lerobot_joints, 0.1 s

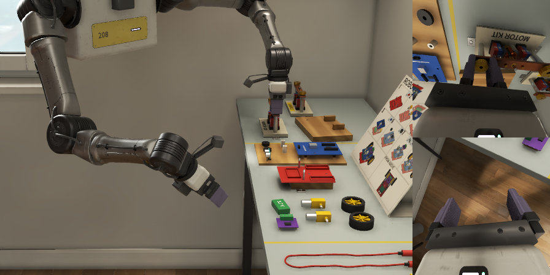R joints 33 13 -15 71 59 -88 112, 596 -153 905, 6 66 -74, 99 -15 -5, 94. L joints 30 84 -64 116 69 -63 78, 335 458 919, 0 0 -100, -66 75 0, 25. Torso joints 442. Base. Camera 1554 -1152 1557, -65 68 -35, 72 69 0
{"right_j1.pos": 32.5, "right_j2.pos": 12.9, "right_j3.pos": -14.7, "right_j4.pos": 70.7, "right_j5.pos": 59.2, "right_j6.pos": -87.9, "right_j7.pos": 111.9, "right_grip.pos": 100, "left_j1.pos": 30.4, "left_j2.pos": 83.7, "left_j3.pos": -63.7, "left_j4.pos": 116.4, "left_j5.pos": 68.5, "left_j6.pos": -63.4, "left_j7.pos": 77.6, "left_grip.pos": 26, "t1.pos": 441.8, "forward.pos": 0.0, "left.pos": 0.0, "turn_left.pos": 0.0}

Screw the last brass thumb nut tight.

{"right_j1.pos": 32.5, "right_j2.pos": 12.9, "right_j3.pos": -14.7, "right_j4.pos": 70.7, "right_j5.pos": 59.2, "right_j6.pos": -87.9, "right_j7.pos": 112.0, "right_grip.pos": 100, "left_j1.pos": 32.5, "left_j2.pos": 83.9, "left_j3.pos": -66.0, "left_j4.pos": 116.4, "left_j5.pos": 68.7, "left_j6.pos": -63.2, "left_j7.pos": 51.3, "left_grip.pos": 0, "t1.pos": 441.5, "forward.pos": 0.0, "left.pos": 0.0, "turn_left.pos": 0.0}
